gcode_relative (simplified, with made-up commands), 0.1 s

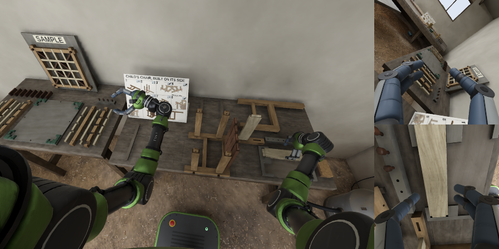R 572 -508 875, 0 0 -100, -100 -3 0, 68, tips 0 -43 145, 12 42 147, -12 42 147. L 566 418 1143, -18 97 -16, 69 24 68, 51, tips 0 35 145, 12 -34 146, -12 -34 146. Base. Head 8 55. Camera 106 9 1700, 56 8 -82, 14 -99 0

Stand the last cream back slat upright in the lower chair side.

T1 G91 G1 X0.3 Y-0.2 Z-1.0 A0.0 B0.0 C0.0 S68.3
T2 G91 G1 X0.0 Y0.0 Z0.0 A0.0 B0.0 C0.0 S51.9
